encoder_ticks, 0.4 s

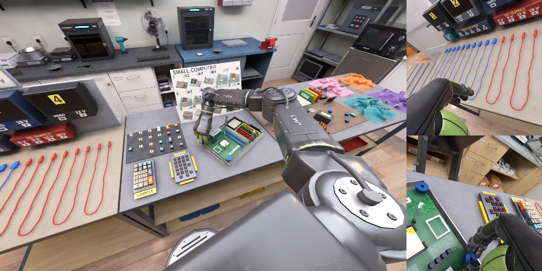R joints 82 40 -101 61 -53 87 64, 481 -258 37, 0 -1 -100, -65 76 0, 12, tips 15 31 124, 23 57 125, 6 59 124, -10 40 62, -21 40 56. L joints -11 67 40 129 55 -104 48, 349 470 220, 0 0 -100, -82 -57 1, 96, tips 15 12 123, 21 -106 124, 4 -106 125, -13 -107 122, -28 -104 102. Torso joints 463. Base. Head -28 48. Camera 92 -36 570, 59 -32 -74, -47 -88 0
2979,2506,894,2745,1445,3040,2779,12,15,31,124,23,57,125,6,59,124,-10,40,62,-21,40,56,1920,2805,2508,3515,2672,866,2590,96,15,12,123,21,-106,124,4,-106,125,-13,-107,122,-28,-104,102,463,0,0,2048,1729,2593

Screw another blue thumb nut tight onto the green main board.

2972,2634,903,2905,1458,2795,3093,0,18,59,113,21,43,119,5,45,118,-10,41,57,-21,40,53,1921,2808,2503,3511,2671,870,2592,96,15,12,123,21,-106,124,4,-106,125,-13,-107,122,-28,-104,102,463,0,0,2048,1729,2593
